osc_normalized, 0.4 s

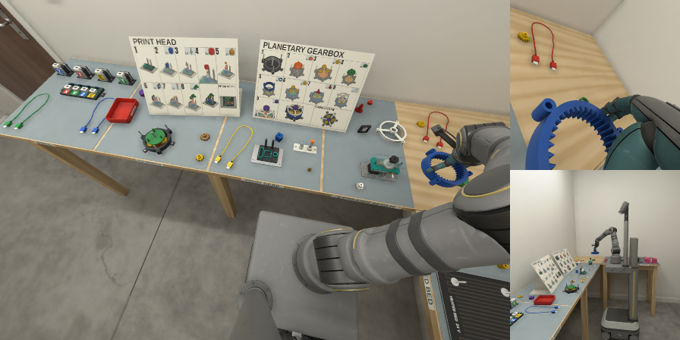R 384 -341 173, 0 -1 -100, 39 -92 1, 81, tips 13 -21 97, 18 99 99, 3 99 99. Base. Camera 2 171 686, 46 9 -89, 19 -98 0

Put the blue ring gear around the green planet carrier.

[0.000, 0.000, 0.000, 0.000, 0.000, 0.000, -1.00, 0.000, -0.006, 0.000, 0.006, -0.009, 0.004, 0.000, 0.000, 0.000, 0.000, 0.000, 0.000]
